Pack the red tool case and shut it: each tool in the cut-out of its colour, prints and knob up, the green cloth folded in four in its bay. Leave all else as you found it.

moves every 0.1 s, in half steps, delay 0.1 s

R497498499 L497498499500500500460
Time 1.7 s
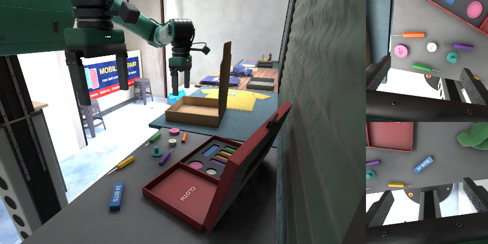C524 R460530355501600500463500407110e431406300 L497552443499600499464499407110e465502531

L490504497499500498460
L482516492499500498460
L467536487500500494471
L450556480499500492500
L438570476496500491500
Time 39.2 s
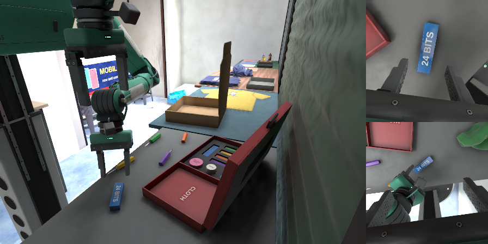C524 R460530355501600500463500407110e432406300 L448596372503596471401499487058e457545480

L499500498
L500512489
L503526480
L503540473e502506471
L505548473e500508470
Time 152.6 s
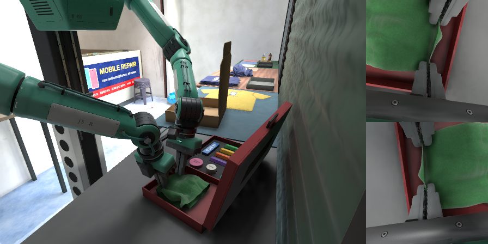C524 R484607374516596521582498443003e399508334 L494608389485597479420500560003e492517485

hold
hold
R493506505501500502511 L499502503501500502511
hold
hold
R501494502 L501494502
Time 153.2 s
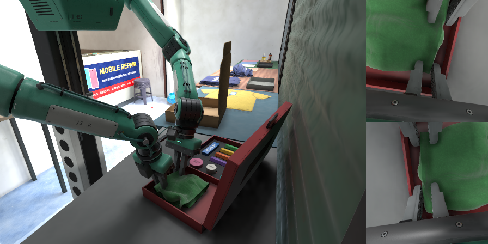C524 R483609375516596521582499443014e398509334 L494608389484596479420499560014e492517485

R501480502498498501500 L501486504500498500500e510490498
R501462502 L500474504
R501436504500506500500 L500454504
R505412507502514499500 L498438507500498500500
R511404511502532499500 L501438532499492498500
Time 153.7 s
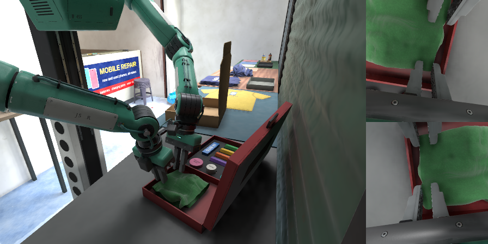C524 R483601375516597521581499442014e397505332 L494603389484596479419499559014e495515487

R516410515504550499500 L500450558500484500500
R519414516503558497500 L503466578498478501500
R520418518503560497500 L504478584498476501500
R523420515503560497500 L502484587498476501500
R528420513502560495500e516502503 L502484585498476501500e512500589
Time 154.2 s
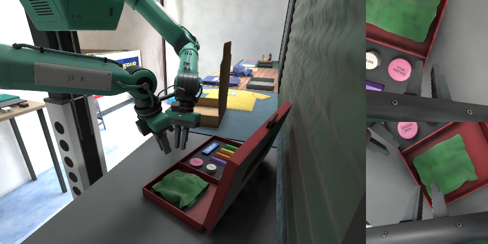C524 R488577378526596514549500413014e393502328 L495591404488596476411500546014e504515507

R541422508502562495500 L502484585499476503500e508496589
R557426504502560493540 L502484585499476503500e501496589
R574434498500554494540 L502484587498476501500e497496589
R589444492500548494540 L502484587498476501500e494494588
R598456487499542492540 L504484586498474501500e491490584
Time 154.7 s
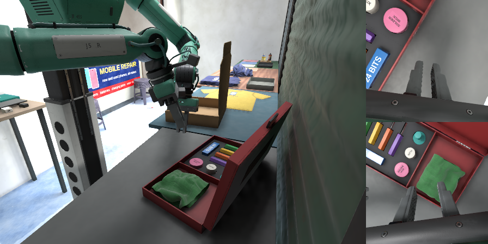C524 R501557379535594499496500400044e402504331 L496587427492596473403499525014e506514533

R599466484497536493527 L502484585500474500500
R598468483497534493500 L502484585499476498500
R598468483497532493500 L502484585497476499500
R600468482495532493500 L502484585498476501500
R598468483495530493500e587478551 L500484581500478500500
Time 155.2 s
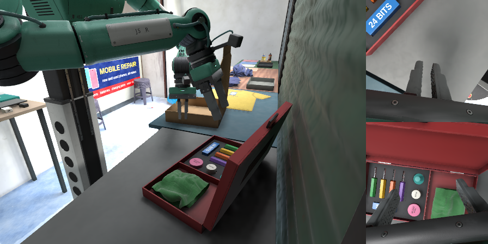C524 R528547374537591484461500408090e424504342 L498583450500595470400500501014e502510557

R590472483495528493500e580474547 L503486570500480500500
R577474484495524493500e571474546 L499488556498484501500
R553482489496518495500 L499492537500488500500
R531488493499510496500 L500494522
R511494496499504498500 L497496510500498500500
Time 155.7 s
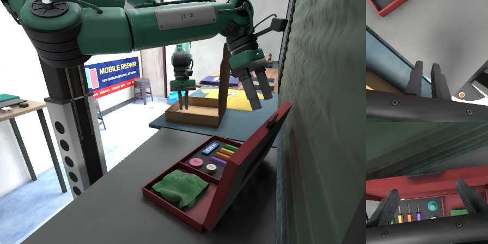C524 R551540370536589472440499420090e443499353 L499579467504595470401499484014e497504574

hold
R497498497
hold
hold
hold
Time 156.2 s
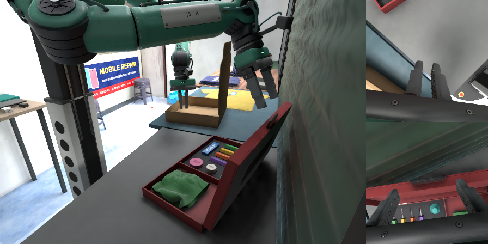C524 R553540369536589471438499421090e444498355 L499579468504595470401499483014e497503575

hold
R497498497
hold
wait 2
R501512497
R506526493
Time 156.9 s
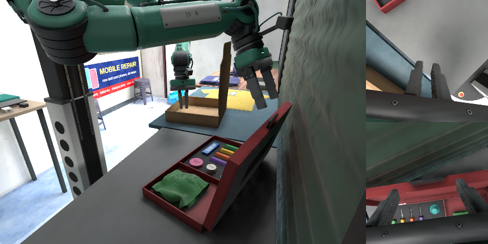C524 R553540369536589471438499421090e444498354 L499579468504595470401499483014e497503575

R509538490
R512542487501502497500
R508538488
R505524492
R501510497
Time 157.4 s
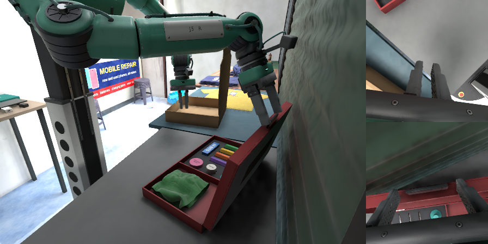C524 R556550366536589471438500422090e445500358 L499579468504595470401499483014e497503575

R499502498
R497498499
R497496499499500498497
hold
R496498500500500500497
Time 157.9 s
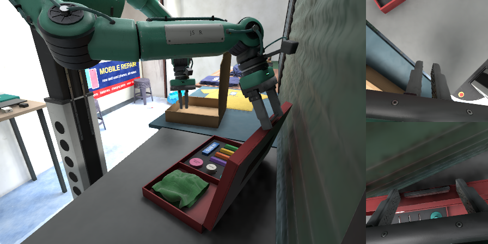C524 R556551366537588471438500422087e445501358 L499579468504595470401499483014e497503575

hold
R497498499500500500497
hold
R497498499500500500497
hold
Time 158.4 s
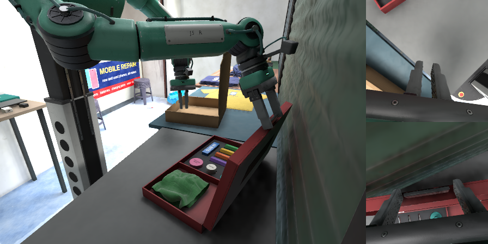C524 R556551365537588471438500422081e445501358 L499579468504595470401499483014e497503575

R496498501500500500497
hold
R497498499500500500497
hold
R497496499502500499497
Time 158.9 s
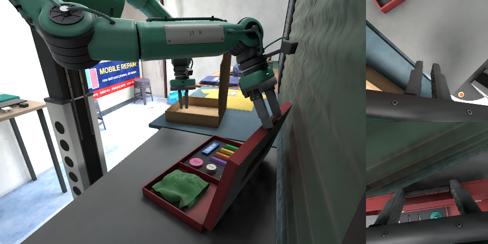C524 R556551366536588471438500422072e445501358 L499579468504595470401499483014e497503575

hold
R496498500500500500497
hold
R497498499500500500497
hold
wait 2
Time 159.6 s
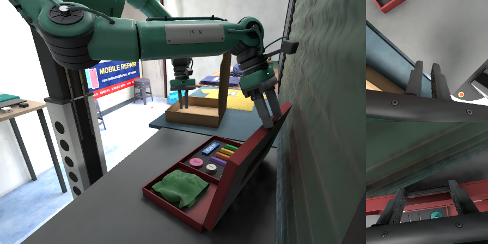C524 R556551366537589471438500422068e445501358 L499579468504595470401499483014e497503575

R484494508497500499500
R467490521
R444488538499500496500e471516481
R426488553499498496500e464520477
R417496559497500497500
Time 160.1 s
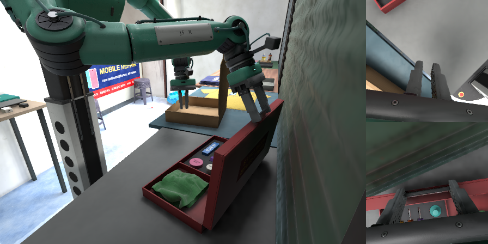C524 R549549372539587469438500422068e441503355 L499579468504595470401499483014e497503575

R416506561499500496500
R416516561499498498500
R420524560499500498500e462532501
R421534557499500496500e463532503
R423544557499500496500e462534508
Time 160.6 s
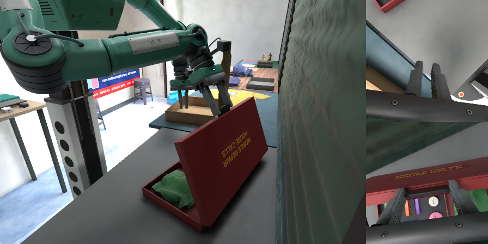C524 R527553388542584466438500422068e429512353 L499579468504595470401499483014e497503575

R428552553499500496500
R433560550497498497500
R438568547496500495500
R443574543498500494500
R450578538499498496500e470528522
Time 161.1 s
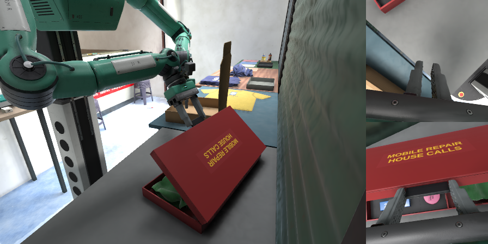C524 R510569402546581463438500422068e418522357 L499579468504595470401499483014e497504575

R458578531499500496500e476524522
R469572525499500496500e480522520
R475562518499498496500
R481550513499498498500
R485546512499500498500
